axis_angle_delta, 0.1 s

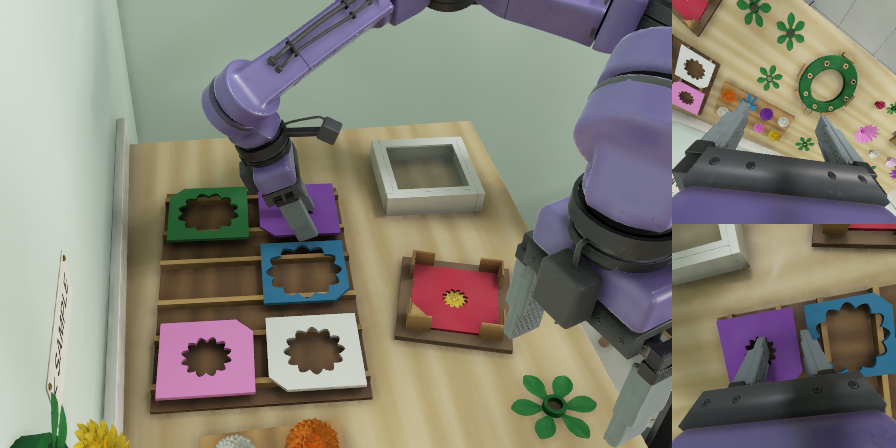R 495 -409 33, -35 15 -93, 40 92 0, 46. L 561 107 314, 0 0 -100, 0 100 0, 94. Base. Camera 893 322 747, -40 -64 -66, -87 50 4

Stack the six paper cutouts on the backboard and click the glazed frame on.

right position: -0.1 0.0 -0.2; rotation: -0.74 -0.66 0.12 0.1
left position: 0.0 0.0 0.0
base: 0.0 0.0 0.0
